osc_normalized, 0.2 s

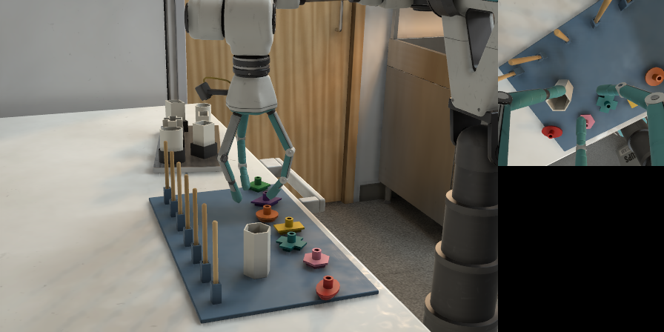R 529 49 1002, -1 0 -100, -90 -44 1, 52, tips 0 -32 199, 28 16 200, -28 16 199. Base. Camera 903 1022 1425, -33 -88 -34, -94 35 0

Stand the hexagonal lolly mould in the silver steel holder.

[0.020, 0.118, -0.073, 0.001, -0.003, 0.007, 0.41, 0.000, 0.000, 0.000, 0.000, 0.000, 0.000, 0.000, 0.000, 0.000, 0.000, 0.000, 0.000]
